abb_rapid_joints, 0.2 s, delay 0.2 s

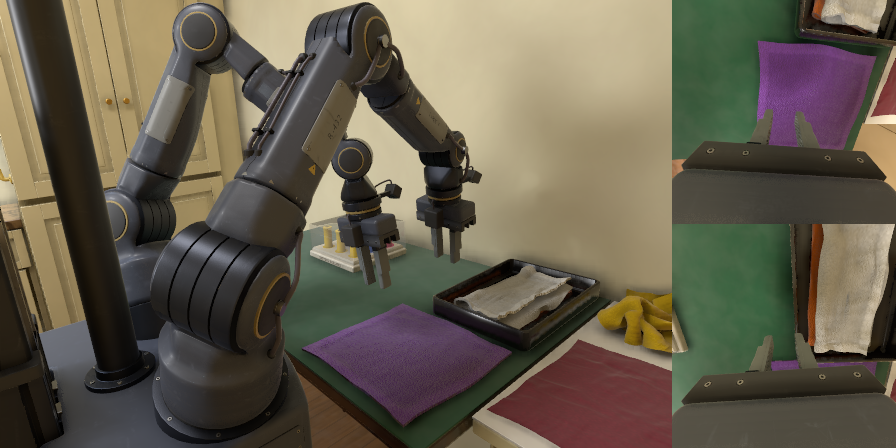R joints -30 52 -26 77 3 50 10, 586 -74 107, 15 6 -99, 2 -100 -6, 31. L joints -48 42 -11 103 -8 40 45, 393 -69 108, 8 -13 -99, -1 -99 13, 31. Torso joints 495. Base. Camera -79 -593 412, 57 78 -27, 79 -61 -7
T_ROB_R: MoveAbsJ [-30.4,51.9,-25.8,76.6,2.8,49.9,10.5], vmax, fine, tool0;
T_ROB_R: g_MoveTo 30.7;
T_ROB_L: MoveAbsJ [-47.7,42.4,-11.4,103.2,-8.1,39.6,44.6], vmax, fine, tool0;
T_ROB_L: g_MoveTo 31.3;
Set_torso [494.9];
Set_base [0.0,0.0,0.0];

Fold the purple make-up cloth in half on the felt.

T_ROB_R: MoveAbsJ [-37.5,49.3,-27.0,86.2,1.5,52.4,16.7], vmax, fine, tool0;
T_ROB_R: g_MoveTo 27.7;
T_ROB_L: MoveAbsJ [-55.8,38.8,-12.8,113.5,-8.7,41.4,52.2], vmax, fine, tool0;
T_ROB_L: g_MoveTo 28.3;
Set_base [0.0,-0.1,0.0];
